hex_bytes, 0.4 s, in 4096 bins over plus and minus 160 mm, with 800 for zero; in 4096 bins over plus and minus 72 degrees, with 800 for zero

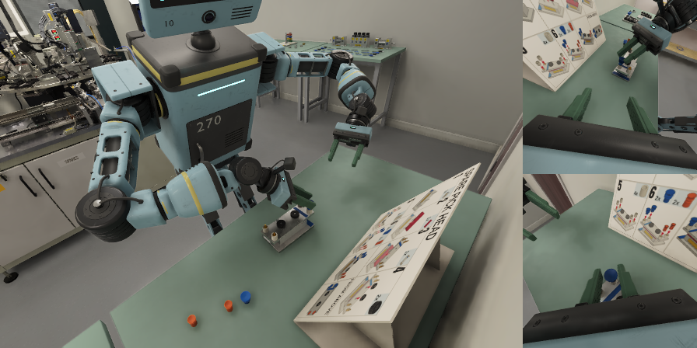R 91 480 501, 78 62 6, 9 -1 -100, 28. L 219 450 643, -46 50 -73, -85 0 53, 64. Base. Camera 1424, -5 60 80, 100 9 0

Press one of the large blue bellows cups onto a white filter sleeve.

84F7F97BC800800800BEA8008008008008008006AA800800800
